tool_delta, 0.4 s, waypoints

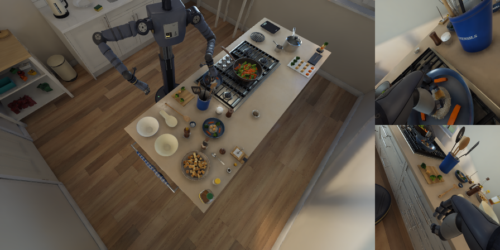R -344 1181 889, 0 100 0, 98 0 -21, 16, tips 15 31 124, 21 62 125, 4 63 125, -13 63 122, -27 65 109. L 280 1220 1071, 0 100 0, -62 0 79, 7, tips 16 -31 124, 15 -63 125, 7 -44 69, -10 -40 62, -21 -39 56. Base. Camera 2210, 3 91 42, 100 -3 0

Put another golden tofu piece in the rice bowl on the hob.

R500500500500500500501t500501500i500500500m500500500r500500500l500500500 L500500470500500500504t500503500i500497500m500500501r500500500l500500500 B500500500
